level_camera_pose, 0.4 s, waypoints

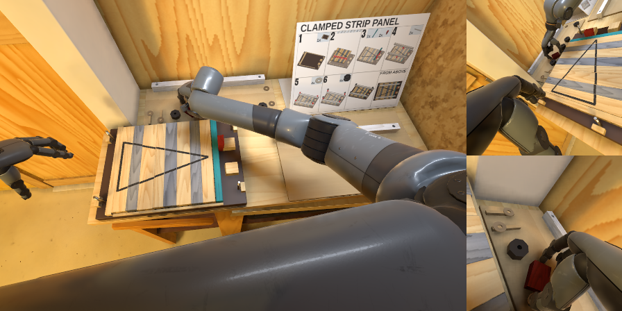R -152 647 522, -1 100 0, -65 -1 76, 32, tips 16 13 124, 27 80 125, 6 44 75, -13 40 67. L -443 486 201, 0 100 1, -44 1 -90, 96, tips 17 13 122, 29 -106 123, 6 -107 125, -18 -107 121. Base. Head -12 63. Camera 678, 0 89 45, 100 0 0
R462662380499600500435499576032t500500500i500500500m500500500r500500500 L389622300500600501456501410096t500500500i500500500m500500500r500500500 B500500500 E500500

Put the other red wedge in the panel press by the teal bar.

R462663380499600500435499576024t500506500i499495500m500501500r500500499 E499499
